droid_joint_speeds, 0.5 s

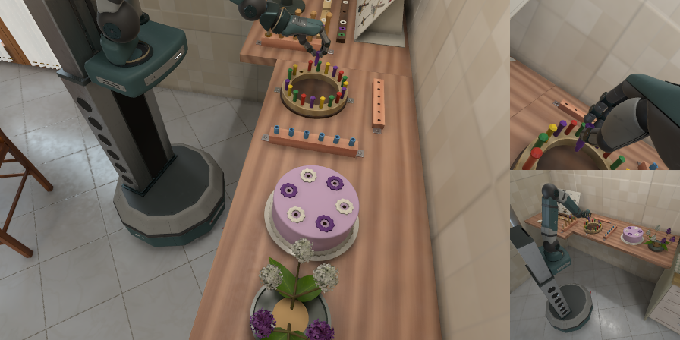R joints -21 16 125 -23 11, 591 225 1000, 36 26 -89, 89 17 41, 6, tips 15 36 124, 21 58 125, 4 57 125. Torso joints 589. Base. Camera 804 -607 1537, -27 53 -80, 89 45 0

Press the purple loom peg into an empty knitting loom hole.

[-0.11, 0.04, 0.25, -0.29, 0.00, 1.00, 0.000, 0.000, 0.000, 0.000, 0.000, 0.000, 0.000, 0.000, 0.000, 0.000, 0.000, 0.000, 0.000]
